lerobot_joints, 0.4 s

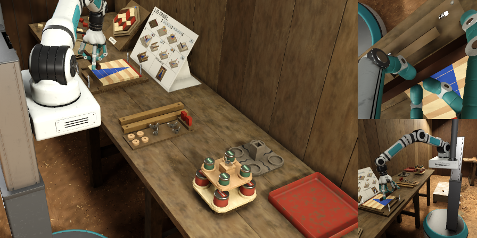R joints -60 65 57 9 63 53, 365 609 924, -17 -1 -99, 98 4 -17, 16, tips 0 -16 133, 89 -29 145, 10 12 132, -10 12 132, -93 -31 144. Torso joints 772. Base. Camera -169 -1157 1827, 42 72 -56, 88 -47 5
{"j1.pos": -60.3, "j2.pos": 64.7, "j3.pos": 57.2, "j4.pos": 9.3, "j5.pos": 63.4, "j6.pos": 53.2, "grip.pos": 10, "thumb_x.pos": 0.0, "thumb_y.pos": -16.4, "thumb_z.pos": 132.6, "index_x.pos": 89.0, "index_y.pos": -28.6, "index_z.pos": 145.0, "middle_x.pos": 9.9, "middle_y.pos": 11.9, "middle_z.pos": 132.2, "ring_x.pos": -10.3, "ring_y.pos": 12.1, "ring_z.pos": 131.7, "little_x.pos": -92.9, "little_y.pos": -30.5, "little_z.pos": 144.0, "t1.pos": 771.9, "forward.pos": 0.0, "left.pos": 0.0, "turn_left.pos": 0.0}

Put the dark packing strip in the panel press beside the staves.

{"j1.pos": -61.6, "j2.pos": 68.9, "j3.pos": 59.0, "j4.pos": 4.8, "j5.pos": 53.3, "j6.pos": 56.8, "grip.pos": 0, "thumb_x.pos": 0.0, "thumb_y.pos": -8.2, "thumb_z.pos": 126.5, "index_x.pos": 89.1, "index_y.pos": -28.6, "index_z.pos": 145.0, "middle_x.pos": 9.0, "middle_y.pos": 4.8, "middle_z.pos": 127.3, "ring_x.pos": -9.4, "ring_y.pos": 6.1, "ring_z.pos": 128.3, "little_x.pos": -93.5, "little_y.pos": -30.6, "little_z.pos": 143.6, "t1.pos": 771.9, "forward.pos": 0.0, "left.pos": 0.2, "turn_left.pos": 0.0}
